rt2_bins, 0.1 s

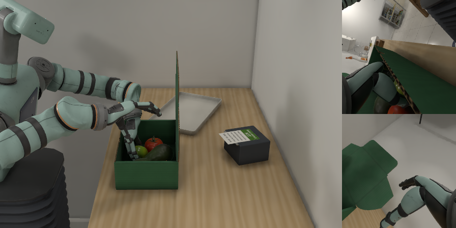R 502 -243 1120, 58 27 -76, 69 32 65, 81, tips 13 -10 103, 18 89 104, 3 90 105. L 466 15 888, 33 -1 -94, 15 99 4, 55, tips 12 -4 105, 18 -72 106, 3 -70 106. Base. Camera 571 -1232 1627, 0 90 -43, 100 0 0

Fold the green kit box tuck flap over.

0 128 128 128 128 128 128 0 128 128 128 128 128 128 128 128 128 128 128 128 128 128 128 74 128 127 128 128 129 128 128 128 128 128 128 128
